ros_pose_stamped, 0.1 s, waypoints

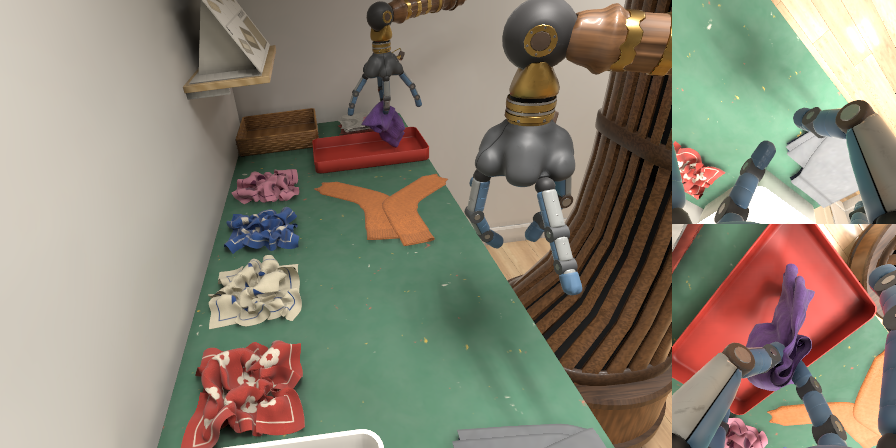R 535 -448 168, 0 0 -100, 0 100 0, 8, tips 0 -10 180, 115 0 177, 0 18 180, -115 0 177. L 490 483 249, 0 0 -100, -100 -7 0, 35, tips 0 28 179, 146 0 157, 0 -27 178, -143 0 160. Base. Camera 762 1029 644, -1 -85 -52, -99 7 -10
right_pose: {position: {x: 0.5347, y: -0.4482, z: 0.1679}, orientation: {x: 0.003, y: -1.000, z: -0.001, w: 0.002}}
right_gripper: {position: 0.0082}
right_thumb: {thumb_x: 0.0000, thumb_y: -0.0099, thumb_z: 0.1800}
right_index: {index_x: 0.1154, index_y: 0.0000, index_z: 0.1769}
right_middle: {middle_x: 0.0004, middle_y: 0.0178, middle_z: 0.1801}
right_ring: {ring_x: -0.1151, ring_y: 0.0000, ring_z: 0.1770}
left_pose: {position: {x: 0.4900, y: 0.4829, z: 0.2491}, orientation: {x: 0.730, y: -0.683, z: -0.002, w: 0.000}}
left_gripper: {position: 0.0354}
left_thumb: {thumb_x: 0.0000, thumb_y: 0.0275, thumb_z: 0.1790}
left_index: {index_x: 0.1462, index_y: 0.0000, index_z: 0.1574}
left_middle: {middle_x: -0.0002, middle_y: -0.0274, middle_z: 0.1784}
left_ring: {ring_x: -0.1429, ring_y: 0.0002, ring_z: 0.1604}
base: {forward: 0.0000, left: 0.0000, turn_left: 0.000}

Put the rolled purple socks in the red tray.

right_pose: {position: {x: 0.5349, y: -0.4543, z: 0.1681}, orientation: {x: 0.001, y: -1.000, z: 0.000, w: 0.001}}
right_gripper: {position: 0.0006}
right_thumb: {thumb_x: 0.0000, thumb_y: 0.0055, thumb_z: 0.1705}
right_index: {index_x: 0.1155, index_y: 0.0000, index_z: 0.1775}
right_middle: {middle_x: -0.0004, middle_y: -0.0040, middle_z: 0.1676}
right_ring: {ring_x: -0.1160, ring_y: 0.0000, ring_z: 0.1772}
left_pose: {position: {x: 0.4901, y: 0.4835, z: 0.2488}, orientation: {x: 0.734, y: -0.680, z: -0.002, w: 0.000}}
left_thumb: {thumb_x: 0.0000, thumb_y: 0.0284, thumb_z: 0.1793}
left_index: {index_x: 0.1464, index_y: 0.0000, index_z: 0.1576}
left_middle: {middle_x: -0.0003, middle_y: -0.0273, middle_z: 0.1785}
left_ring: {ring_x: -0.1463, ring_y: 0.0002, ring_z: 0.1569}
base: {forward: 0.0000, left: -0.0008, turn_left: 0.000}
